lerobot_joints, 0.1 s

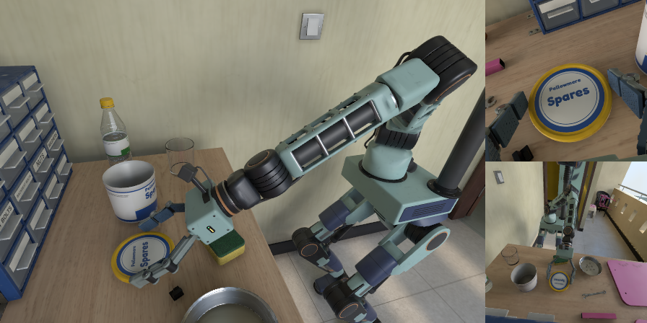R joints -50 46 -41 88 143 -4 74, 771 200 919, 83 -7 -55, -9 -100 0, 116. Torso joints 229. Camera 701 582 1343, -26 -81 -53, -96 28 4
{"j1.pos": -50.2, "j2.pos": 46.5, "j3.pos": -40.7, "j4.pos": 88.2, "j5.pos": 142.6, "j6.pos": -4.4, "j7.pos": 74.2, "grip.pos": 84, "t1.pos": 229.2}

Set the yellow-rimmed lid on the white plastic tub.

{"j1.pos": -47.0, "j2.pos": 41.2, "j3.pos": -35.6, "j4.pos": 85.5, "j5.pos": 141.6, "j6.pos": -12.7, "j7.pos": 71.5, "grip.pos": 79, "t1.pos": 229.2}
